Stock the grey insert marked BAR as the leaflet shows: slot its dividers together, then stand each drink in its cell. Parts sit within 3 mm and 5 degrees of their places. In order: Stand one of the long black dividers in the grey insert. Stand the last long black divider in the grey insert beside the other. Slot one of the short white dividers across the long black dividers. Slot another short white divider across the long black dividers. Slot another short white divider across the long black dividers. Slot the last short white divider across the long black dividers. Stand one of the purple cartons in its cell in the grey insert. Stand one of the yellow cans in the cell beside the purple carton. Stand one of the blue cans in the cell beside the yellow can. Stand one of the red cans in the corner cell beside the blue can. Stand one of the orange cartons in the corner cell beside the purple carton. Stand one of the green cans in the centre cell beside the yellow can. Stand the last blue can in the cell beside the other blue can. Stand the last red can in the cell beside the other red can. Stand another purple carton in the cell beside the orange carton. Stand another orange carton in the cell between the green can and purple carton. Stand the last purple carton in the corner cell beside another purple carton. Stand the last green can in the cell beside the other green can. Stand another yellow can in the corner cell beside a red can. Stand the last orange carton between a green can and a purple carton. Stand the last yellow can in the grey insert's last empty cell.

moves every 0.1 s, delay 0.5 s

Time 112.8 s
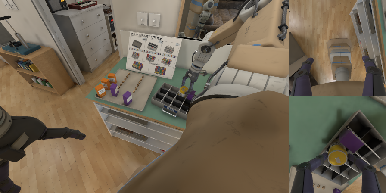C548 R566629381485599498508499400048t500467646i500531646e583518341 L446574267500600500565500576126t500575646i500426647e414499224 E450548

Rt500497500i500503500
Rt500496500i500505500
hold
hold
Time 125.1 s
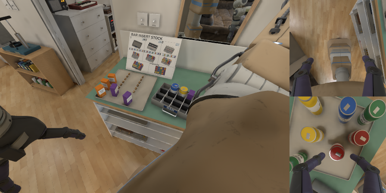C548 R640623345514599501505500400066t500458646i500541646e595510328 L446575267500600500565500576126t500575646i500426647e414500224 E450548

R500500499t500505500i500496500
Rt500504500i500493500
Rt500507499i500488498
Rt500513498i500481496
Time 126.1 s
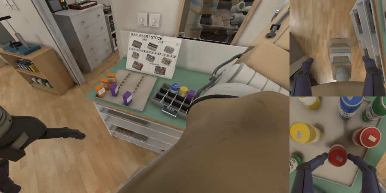C548 R640630345514599501505500400047t500468646i500532646e596516329 L446575267500600500565500576126t500575646i500426647e414500224 E450548

R479450517
R472463523500498501500
R469479525
R477493519500499501500
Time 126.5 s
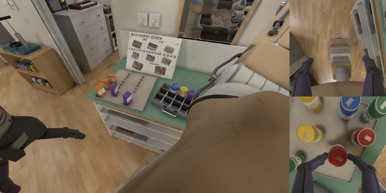C548 R639621346514599501505500400047t500468646i500531647e593506327 L446574267500600500565500576126t500575646i500426647e414500224 E450548

R486501511
R494503504500499501500
hold
hold
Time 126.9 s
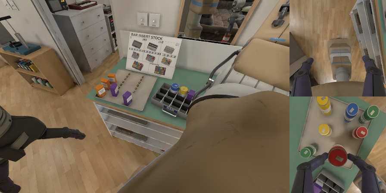C548 R629604354515599501507500400047t500468646i500531647e583494327 L446575267500600500565500576126t500575646i500426647e414500224 E450548

hold
B501500500
B505502500
B511503500
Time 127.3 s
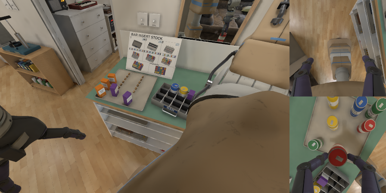C548 R624604359514599501508500400047t500468646i500531647e582495328 L446574267500600500565500576126t500575646i500426647e414499224 E450548

B518505500
B524507500
B529508500
B533509500
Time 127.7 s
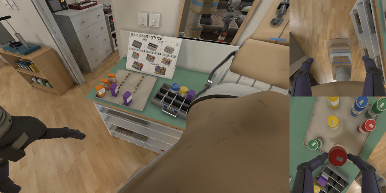C548 R624604359513599501508500400047t500468646i500531647e581495328 L446574267500600500565500576126t500575646i500426647e413500224 E450548

B537511500
B542512500
B546513500
B547514501
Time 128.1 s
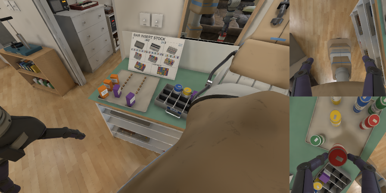C548 R623604359513599501508500400047t500468646i500531647e580495329 L445574267500600500565500576126t500575646i500426647e412500225 E450548

B549514501
B550514500
B550515500
B550515500
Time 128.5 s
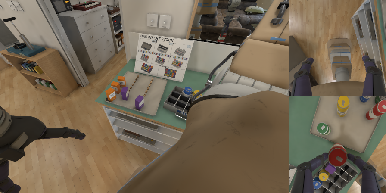C548 R623604359513599501508500400047t500468646i500531647e579495329 L445574267500600500565500576126t500575646i500426647e411500225 E450548

B550514500
B548513501
B545513501
B540512500
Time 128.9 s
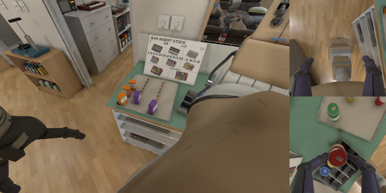C548 R624604359514599501508500400047t500468646i500531647e579495329 L446575267500600500565500576126t500575646i500426647e412500225 E450548

B536510500
B532509500
B527508500
B522506500
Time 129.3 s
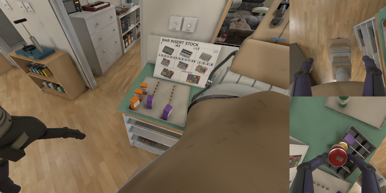C548 R624604359514599501508500400047t500468646i500531647e580495329 L446575267500600500565500576126t500575646i500426647e412500225 E450548

B516504500
R501498498 B510503500
hold
hold
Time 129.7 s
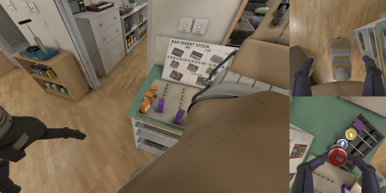C548 R624604359513599501508500400047t500468646i500531647e581495328 L446574267500600500565500576126t500575646i500426647e413499225 E450548

hold
hold
hold
R501501499
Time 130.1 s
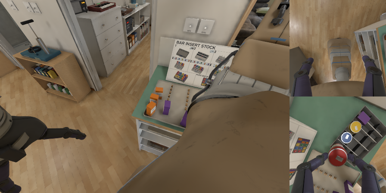C548 R624604359513599501508500400047t500468646i500531647e583495328 L446574267500600500565500576126t500575646i500426647e415499224 E450548

R503503498
R502502498
hold
R500498498
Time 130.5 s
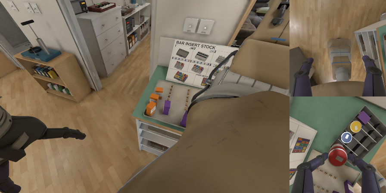C548 R624604359513599501508500400047t500468646i500531647e582495328 L446574267500600500565500576126t500575646i500426647e414500224 E450548

hold
hold
hold
hold
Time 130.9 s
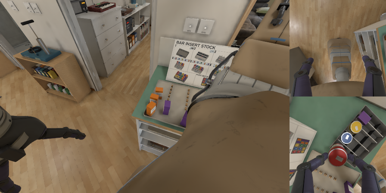C548 R624606359513599501508500400047t500468646i500531647e583496328 L446574267500600500565500576126t500575646i500426647e414500224 E450548

R500502499500501500500
R501507498
R501513498
R500518498
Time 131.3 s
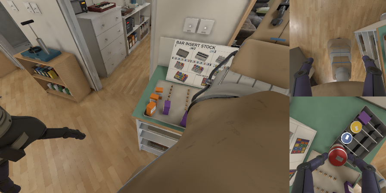C548 R625606359513599501508500400047t500468646i500531647e583496328 L446575267500600500565500576126t500575646i500426647e414500224 E450548

R500519499500500500500
R500520499
R500519499
R500518498
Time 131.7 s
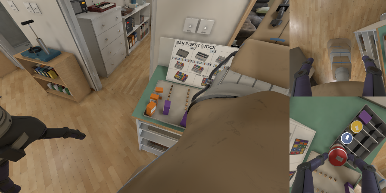C548 R625610359513599501508500400047t500468646i500531647e584499330 L446575267500600500565500576126t500575646i500426647e414500224 E450548

R500517498
R500517498
R500515499
R500512499
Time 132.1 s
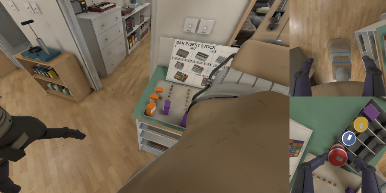C548 R625619359513599500508499400047t500468646i500531647e587505332 L446574267500600500565500576126t500575646i500426647e414500224 E450548

R499506498
hold
hold
hold
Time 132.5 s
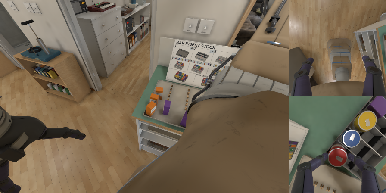C548 R625627359513599500507499400047t500468646i500531647e589512334 L446574267500600500565500576126t500575646i500426647e414500224 E450548

hold
hold
R501500499
R501503499t500510498i500486497
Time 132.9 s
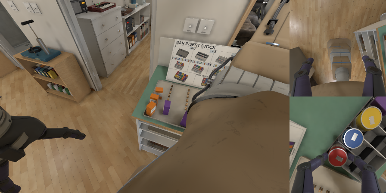C548 R625629359513599501507500400047t500468646i500531647e589513335 L446575267500600500565500576126t500575646i500426647e414500224 E450548

R500502499t500503499i500495499
Rt500499500i500501500
Rt500497500i500503500
Rt500495500i500505500
Rt500494500i500506500
Rt500497500i500504500
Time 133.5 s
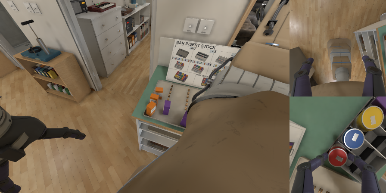C548 R625630359513599500507499400048t500468646i500532647e589514335 L446575267500600500565500576126t500575646i500426647e414500224 E450548

hold
R500497498
R500491498
R498482499500499501500
R489472501500496501500
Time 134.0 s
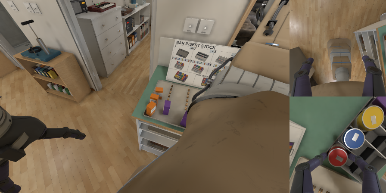C548 R625631359513599501507500400059t500462646i500537647e589514335 L446575267500600500565500576126t500575646i500426647e414500224 E450548

R476467503500493501500
R459473505499488502500
R446483508499483502500
R438491510499480502500
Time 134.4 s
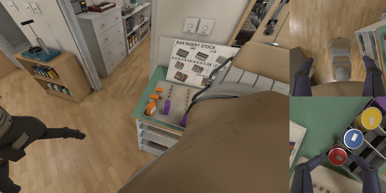C548 R625627359513599501508500400060t500461646i500538647e589511334 L446575267500600500565500576126t500575646i500426647e414500224 E450548

R436496509499480503500
R435498508499481503500
R434498507499481503500
R431498505499480503500
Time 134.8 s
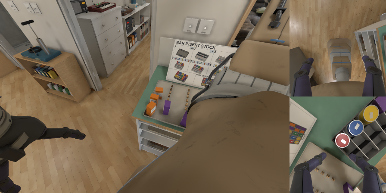C548 R608616362511599502526500403060t500461646i500538647e580499333 L446575267500600500565500576126t500575646i500426647e414500224 E450548

R431499503499481503500
R431499502498481503500e478504511
R429499500498480502500e483509512
R431498498498480502500e485513513
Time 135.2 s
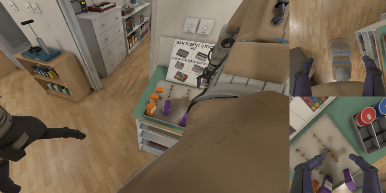C548 R579616367507600504553499415060t500461646i500538647e571495336 L446574267500600500565500576126t500575646i500426647e414499224 E450548

R433498497498481503500e481514514
R436500497499481502500e474515515
R445503497499484502500e473517514
R461506496499489502500e479515510
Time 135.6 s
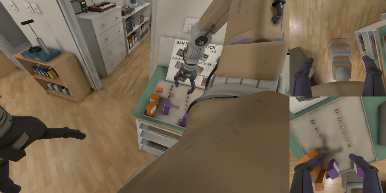C548 R549616368504600502576499435060t500461646i500538647e561496340 L446574267500600500565500576126t500575646i500426647e415499224 E450548

R478508497499493502500e488514508
R491505498e495509505
R498500499e499504502
Re500502501
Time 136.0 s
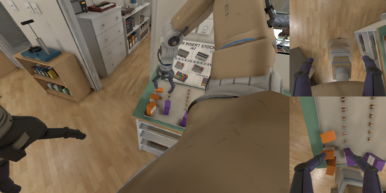C548 R522617367501600500591499458060t500461646i500538647e551503346 L446575267500600500565500576126t500575646i500426647e415499224 E450548

hold
hold
hold
hold
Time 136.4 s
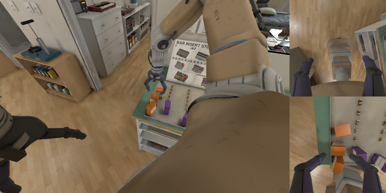C548 R516620367500600499593500463060t500461646i500538647e548506348 L446574267500600500565500576126t500575646i500426647e415499224 E450548

R501506497501501500500
R501514496
R501517497
R500517498
R500513498
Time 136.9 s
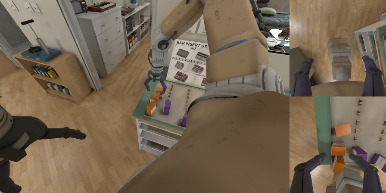C548 R516620367500600499593500463060t500461646i500538647e548506348 L446575267500600500565500576126t500575646i500426647e415499224 E450548

R500508498t500506500i500494500
Rt500503500i500498500
Rt500505499i500493499
Rt500504500i500495500
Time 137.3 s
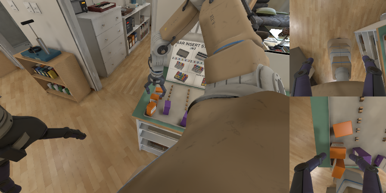C548 R517627366500600500593500462060t500461646i500538647e546511351 L446575267500600500565500576126t500575646i500426647e415499224 E450548

Rt500505500i500495500
Ri500496500
Rt500504500i500501500
Rt500502499i500495499
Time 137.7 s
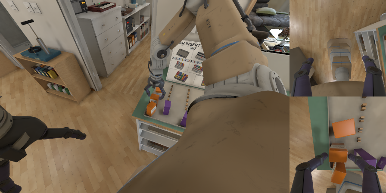C548 R516630366500600500593500462053t500465646i500535647e545513351 L446575267500600500565500576126t500575646i500426647e415499224 E450548

Rt500505499i500490498
R501499499t500508498i500485497
R501497499
R500490499t500509498
R500481498
R500465498
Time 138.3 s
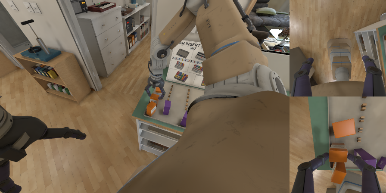C548 R516630366500600500593500462045t500470646i500531646e545513351 L446575267500600500565500576126t500575646i500426647e415499224 E450548

R501451499500501499500i500487497
R503444500500504499500e520474484
R507446500500510499500e525480485
R516463502500521500500e524489489
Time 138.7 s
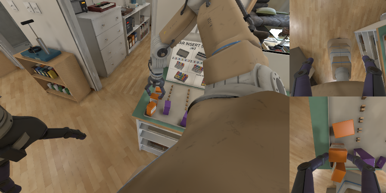C548 R517626366500600500593500462043t500470646i500530646e547510350 L446575267500600500565500576126t500575646i500426647e415499224 E450548

R523481504499531500500
R527493505499536499500
R528497504500537499500
R528498504500537499500
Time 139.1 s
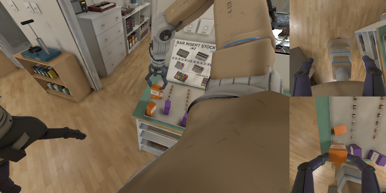C548 R518605367500600501590500456043t500470646i500530646e556499343 L446574267500600500565500576126t500575646i500426647e415499224 E450548

R527498504500536499500
R527498504500536499500
R528498504500537500500
R528498504500537500500
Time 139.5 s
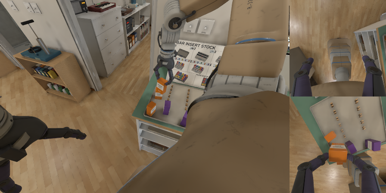C548 R529601369500600500557500418043t500470646i500530646e567500341 L446575267500600500565500576126t500575646i500426647e415499224 E450548

R527498504500536499500
R526500504500534499500
R523502503500530499500
R516504502501521499500
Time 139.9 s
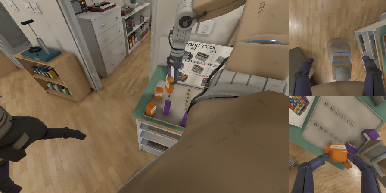C548 R541601371500600500506500400043t500470646i500530646e577504339 L446575267500600500565500576126t500575646i500426647e414500224 E450548

R509506500501512499500
R504504499
R502500499500501500500
hold
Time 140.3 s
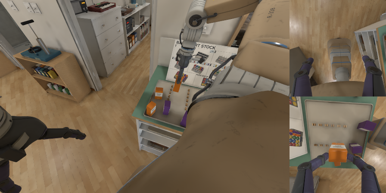C548 R552601374500600499455499411043t500470646i500530646e584508336 L446575267500600500565500576126t500575646i500426647e414500224 E450548

R500497498
hold
B496499500
B489496500
